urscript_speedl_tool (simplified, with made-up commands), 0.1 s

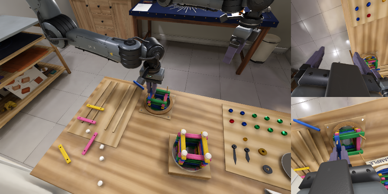R 14 465 438, 0 100 0, 95 0 -32, 13. L 364 336 515, 0 100 0, -71 0 -70, 94. Base. Camera 556, -3 76 65, 100 3 0

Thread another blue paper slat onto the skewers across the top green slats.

right: speedl(in_tool([0.002, -0.002, 0.017, 0.00, 0.00, 0.00]), a=5)
right: rq_move(227)
left: speedl(in_tool([0.000, 0.000, 0.000, 0.00, 0.00, 0.00]), a=5)
left: rq_move(0)
set_base([0.000, 0.000, 0.00])
